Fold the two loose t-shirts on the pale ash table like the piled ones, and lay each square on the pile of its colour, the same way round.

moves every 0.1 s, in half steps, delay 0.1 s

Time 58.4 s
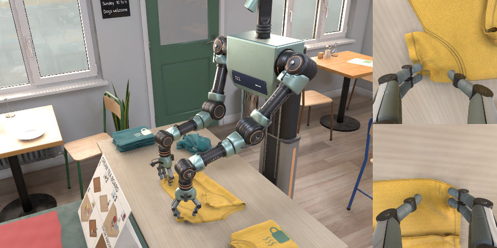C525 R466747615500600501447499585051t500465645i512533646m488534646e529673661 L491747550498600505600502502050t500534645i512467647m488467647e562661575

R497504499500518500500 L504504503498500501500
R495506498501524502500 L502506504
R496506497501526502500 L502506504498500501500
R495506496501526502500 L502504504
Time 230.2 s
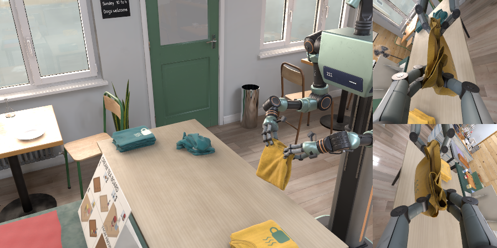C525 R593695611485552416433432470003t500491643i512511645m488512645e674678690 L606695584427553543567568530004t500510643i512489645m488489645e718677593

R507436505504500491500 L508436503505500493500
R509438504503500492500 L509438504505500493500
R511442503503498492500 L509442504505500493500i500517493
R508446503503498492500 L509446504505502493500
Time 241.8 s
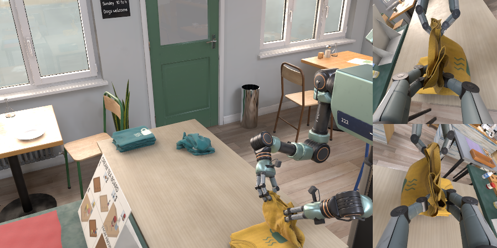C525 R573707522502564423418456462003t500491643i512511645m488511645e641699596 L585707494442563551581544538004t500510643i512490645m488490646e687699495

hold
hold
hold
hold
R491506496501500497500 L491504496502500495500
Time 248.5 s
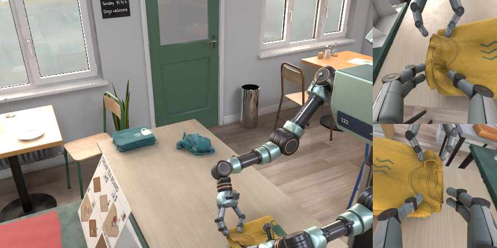C525 R536731505512567427414471459047t500467645i512531647m488531647e600678581 L549731477451568555587529541035t500529644i512478646m488477645e649681477

R487494493496500509500 L487496493496500509500t500499500i500499500m500499500
R486496494496500509500t500498500m500502500 L487494493496500509500t500504501i500493501m500494501
R486496494496500509500t500499500i500501500 L485494492496500509500t500509502i500487502m500487502
R486494494496500509500t500499500i500502500 L485494492496500509500t500505501i500491501m500492501
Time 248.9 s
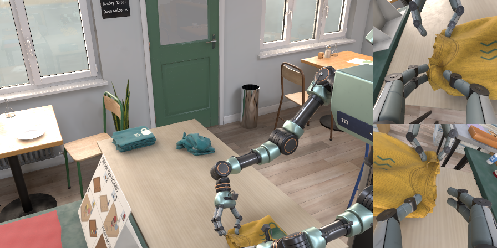C525 R532730503508566425416464460050t500465645i512532647m488533647e599677581 L545730475447566553585536540033t500527644i512477645m488477645e648679476

R487494493496500509500t500499500m500501500 L487496493496498509500t500508501i500491501m500491501
R488492495496500509500t500497500i500503500m500503500 L488494495496498509500i500496500m500495500
R493482499t500498500i500503500 L494482494497500506500t500508500i500494500m500494500
R496468505t500497500i500504500m500505500 L501468493t500506500
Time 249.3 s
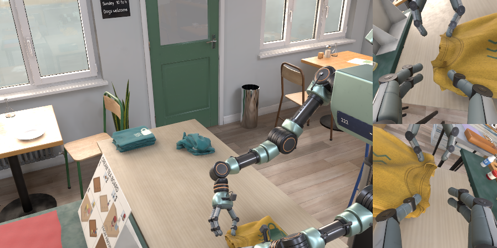C525 R529729501504564423418458461054t500463645i512534647m488534647e598676580 L542729473443564551582542539052t500536646i512467647m488467646e648679476

R499458512503502501500t500497500i500504500 L510458493499500498500t500508499i500494500m500494500
R505452518504502500500t500496500i500504500m500504500 L517452493497498495500t500504500i500495500m500495500
R513452525508504498500t500496500i500505500m500504500 L526452493495496491500i500494500m500494500
R519452531512504498500t500496500m500504500 L534452496493496490500t500502500i500494500m500494500
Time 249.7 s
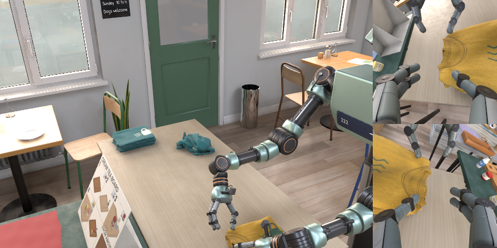C525 R528721504503566425418459461062t500460645i512539647m488539647e600679582 L544721472444566550583541539065t500543645i512461647m488461646e650681476

R523458535515504499500t500496500i500505500m500505500 L542458498493496488500
R528462535512504498500t500496500 L544462497493496488500t500503500i500496500m500496500
R526470532510504497500t500496500i500504500m500504500 L542470498494496489500i500497500m500497500
R521476527508504498500 L536476499496496493500
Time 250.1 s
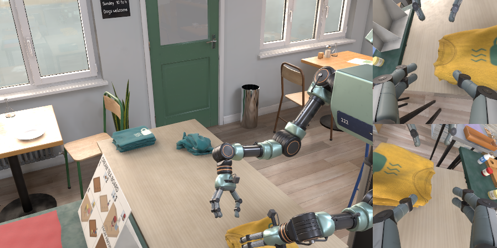C525 R533713511501573431416464460071t500455645i512544647m488543647e605683584 L552713470448573544584536540072t500545645i512456647m488456646e655685477

R514486518506502499500 L522486499
L509494500499500498500
hold
hold
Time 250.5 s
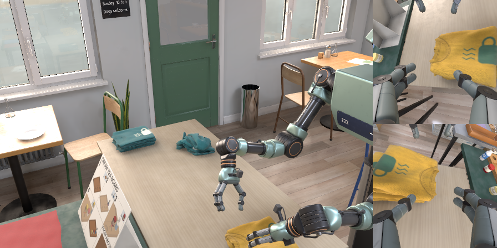C525 R535710514501575434415466460075t500453645i512545647m488545647e606684585 L556711470450575543585534540074t500546645i512455647m488455646e656686477

R511504499500502496500 L503504510500502496500
R522512495499506494500 L506510515500504491500
R530520493499510489500 L507516521499506489500
R535522493500512487500 L508520523498506488500
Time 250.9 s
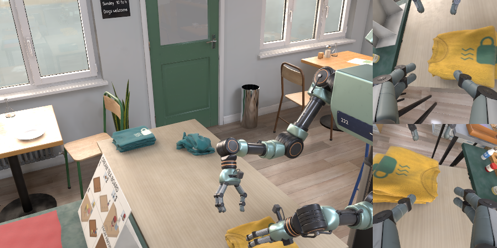C525 R538712513501575434413468463075t500453645i512545647m488545647e609686585 L556713472454577543587531539074t500546645i512455647m488455646e654685479

R537524492500514487500 L509524525499508485500
R538526491500516487500 L510524527501508484500
R540528490499516485500 L510526527501508484500
R540528490499514485500 L510526528500506482500
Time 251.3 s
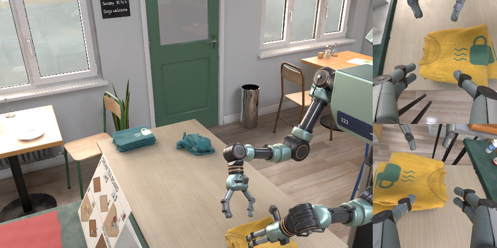C525 R545718511502574433407478472075t500453645i512545647m488545647e616689584 L558718477465582546592521534074t500546645i512455647m488455646e651683482

R538526491499514485500 L510524527498506483500
R536524490500512487500 L509522525499508485500
R530520493501510488500 L509520520498506488500
R527520495500508491500 L507520517500504491500
